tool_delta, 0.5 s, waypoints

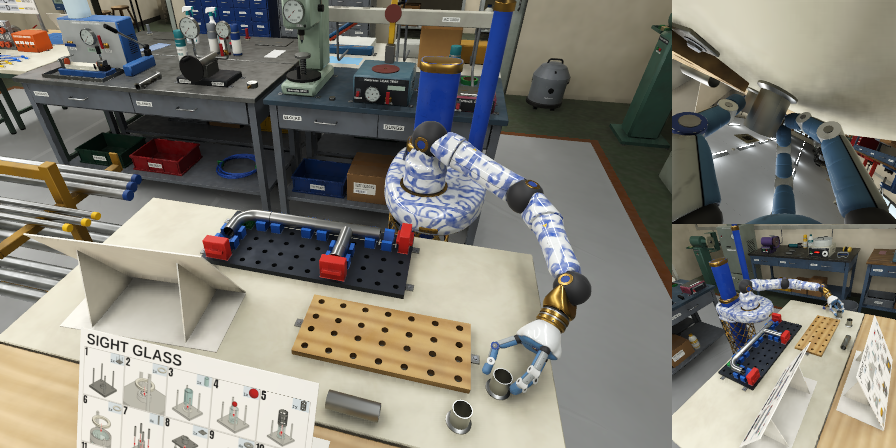R 359 784 480, -61 48 -63, 72 0 -70, 35, tips 0 -56 147, 8 5 147, -9 5 147. Base. Camera 818, -1 60 80, 100 1 0

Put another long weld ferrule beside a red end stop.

R500500499500500500476t500524501i499499500m502499500
